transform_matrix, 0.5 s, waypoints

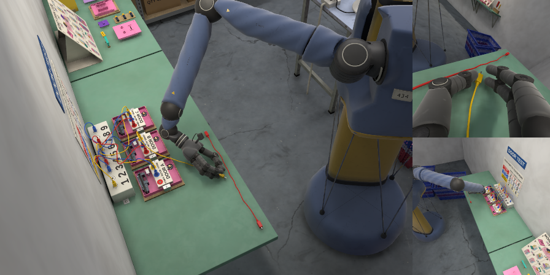R 321 -705 31, 40 82 -41, 88 -22 41, 14, tips 0 -18 176, 15 19 177, -15 18 178. Base. Camera 1211 -521 1375, -61 -15 -78, -14 99 -8
matrix: -0.250 0.883 0.399 0.321 0.523 -0.223 0.822 -0.705 0.815 0.414 -0.406 0.031; gripper: 0.014; thumb: 0.000 -0.018 0.176; index: 0.015 0.019 0.177; middle: -0.015 0.018 0.178
base: 0.000 0.000 0.000

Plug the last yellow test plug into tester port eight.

matrix: -0.249 0.883 0.399 0.321 0.525 -0.223 0.822 -0.705 0.814 0.414 -0.407 0.020; gripper: 0.015; thumb: 0.000 -0.020 0.176; index: 0.015 0.018 0.178; middle: -0.015 0.019 0.178
